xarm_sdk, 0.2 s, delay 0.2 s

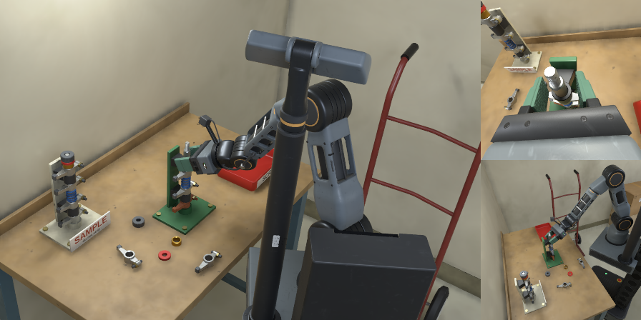R 380 382 195, 33 84 -43, 93 -37 -1, 49. Base. Camera -984 293 1202, 81 -4 -59, 2 -100 8
arm.set_servo_cartesian([380.0, 382.3, 195.3, -178.9, -64.7, 67.4])
arm.set_gripper_position(441)
base.move(0.0, 0.0, 0.0)

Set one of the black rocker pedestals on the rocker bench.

arm.set_servo_cartesian([379.8, 382.3, 195.3, -178.9, -64.7, 67.3])
arm.set_gripper_position(79)
base.move(0.1, 0.0, 0.0)
